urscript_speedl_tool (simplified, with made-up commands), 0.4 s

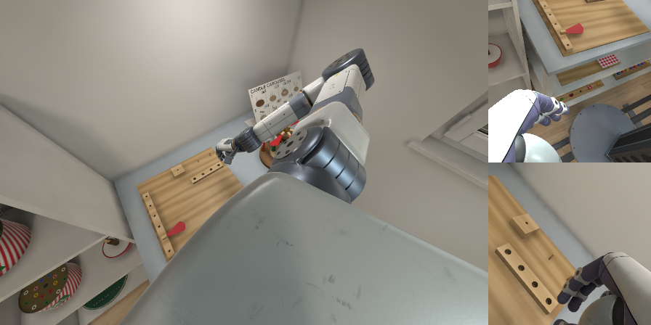R -87 606 444, -6 100 3, -82 -7 56, 15, tips 15 31 124, 23 62 126, 6 61 125, -10 40 66, -22 40 59. L -262 515 -301, 68 74 1, 41 -37 -83, 96, tips 15 12 123, 21 -106 124, 4 -106 125, -13 -107 122, -28 -104 102. Base. Head -58 55. Camera 1551, 0 82 57, 100 0 0

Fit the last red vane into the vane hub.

right: speedl(in_tool([0.226, 0.076, 0.100, -0.11, 0.12, 0.04]), a=5)
right: rq_move(214)
right: set_thumb([0.000, 0.000, 0.000])
right: set_index([0.000, 0.000, 0.000])
right: set_middle([0.000, 0.000, 0.000])
right: set_ring([0.000, 0.000, 0.000])
right: set_little([0.000, 0.000, 0.000])
left: speedl(in_tool([0.000, 0.000, 0.000, 0.00, 0.00, 0.00]), a=5)
left: rq_move(0)
left: set_thumb([0.000, 0.000, 0.000])
left: set_index([0.000, 0.000, 0.000])
left: set_middle([0.000, 0.000, 0.000])
left: set_ring([0.000, 0.000, 0.000])
left: set_little([0.000, 0.000, 0.000])
set_base([0.000, 0.000, 0.000])
set_head([0.00, 0.00])
